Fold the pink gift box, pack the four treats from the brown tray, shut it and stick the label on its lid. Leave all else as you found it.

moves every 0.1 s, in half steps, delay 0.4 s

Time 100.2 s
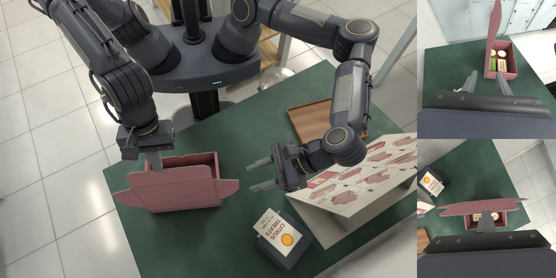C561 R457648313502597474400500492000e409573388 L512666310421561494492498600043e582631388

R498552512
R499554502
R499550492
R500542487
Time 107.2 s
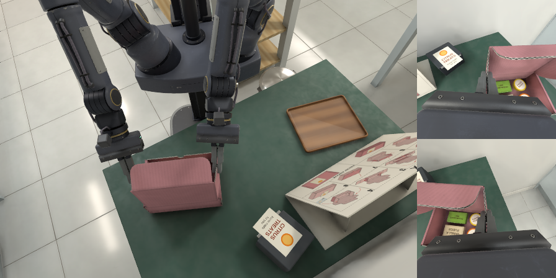C561 R433675314515575435403500477002e409568397 L490675319495561421400500506002e511571402

R496522530467504497500 L496522530464494497500
R495524529466498498500 L500522528465502495500
R495526529466496498500 L502524530464504494500
R497524526468496498500 L502524527467504497500
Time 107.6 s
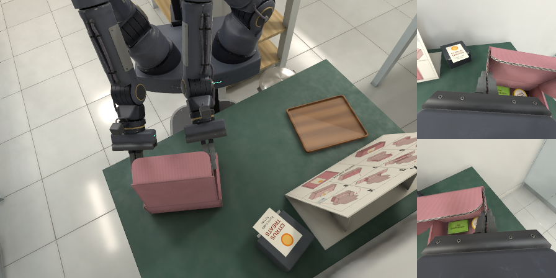C561 R436678319499562421400502503002e426569393 L487678323516546413402498481002e484579406

R498520522474498500500 L500520523473504496500
R499514514483498499500 L500512516481502498500
hold
hold
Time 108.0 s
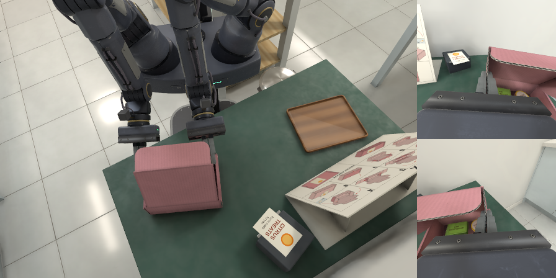C561 R435682325502542409400503499002e427577382 L487682328514525404401497484002e475589402

R502500501500502500526 L500498503
hold
R502500501500500500500
hold
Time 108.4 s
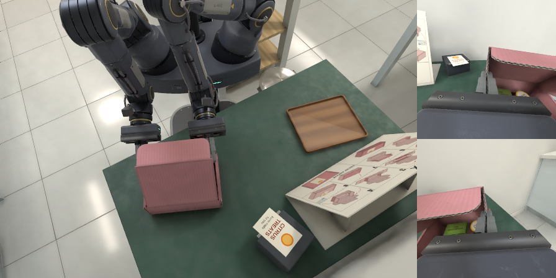C561 R434684327504532405400504497002e431588371 L487684331513514402401496486002e467599399

hold
hold
hold
R498492516500494503500
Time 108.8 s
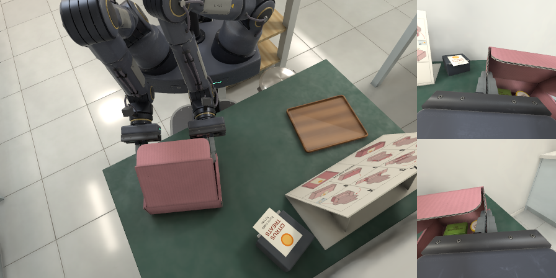C561 R434684327503532405400503498007e431588371 L487684331513514402401496486002e467599400

R493484535499488507500
R472470539500486510500
R450456527501488508500 L502500501
R446456503510494503500 L502500501497500500500
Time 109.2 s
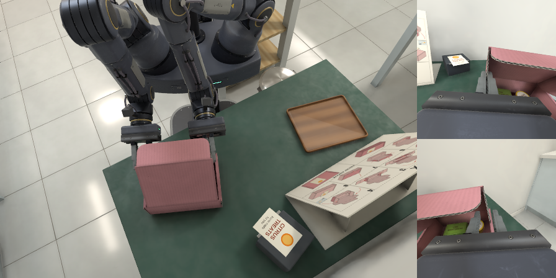C561 R434684328505533406400503496028e431588371 L487684331513515402401496486002e467599400

R456462478527498501500 L500502503496500499500
R473476463540500501500 L502504504494500498500
R494492462546500500500 L502504504493502499500
R507500459551500500500 L503504502493502499500
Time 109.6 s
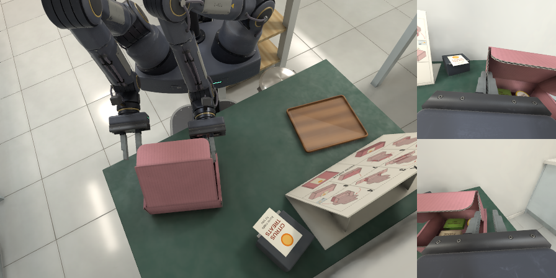C561 R427677333510534407401498488028e424582376 L487684331513514402401496486002e467599400

R510500462553500501500 L503504502493500499500
R511502463554500502500 L502504504491500498500
R515504466554500502503 L503506505491500498500
R531510468553502504500 L502504504493502499500
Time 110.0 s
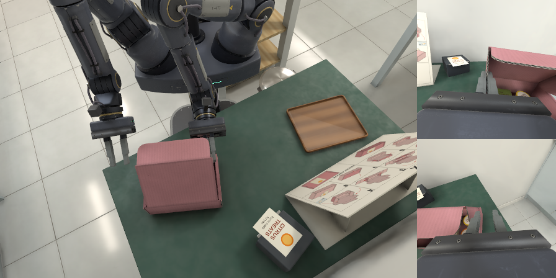C561 R422674325511559420401501487028e413567399 L487685331512510401401497487002e465602399

R555518472552502505500 L502504504493502499500
R580526477546500506500 L503504505493502499500
R591532483542500508500 L503506505491500498500
R592534487537502509500 L502504504493500499500
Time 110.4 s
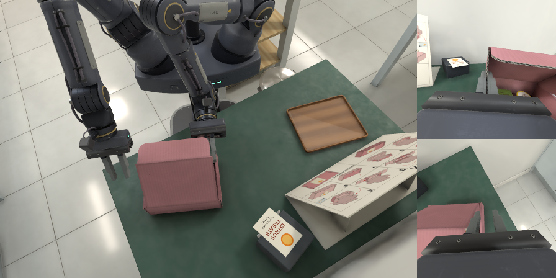C561 R425674316510586449401505489028e409566400 L487686332512505401401497488002e463607398

R595534486534502509500 L502504504493500499500
R582534496529500508500 L502502504
R555532511519500505500 L502502504496500499500
R528528520510502503500
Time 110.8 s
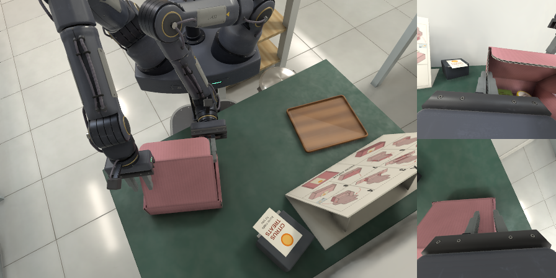C561 R441680310505598480400503491031e421574385 L487688333511500401401498489002e461612398

R510524523504500501500 L500500503497500500526
R501514518
L502498501
R499502507 L502498501500500500500
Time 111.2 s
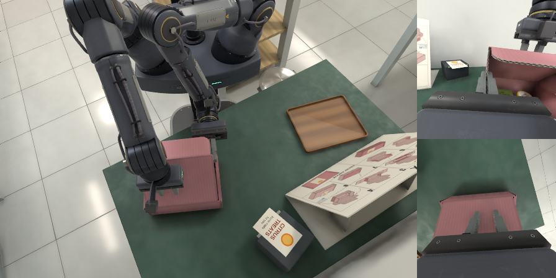C561 R456688310500600499400500492031e434586374 L487689333510497401401498490002e460615397

hold
hold
hold
L501496511510502500500
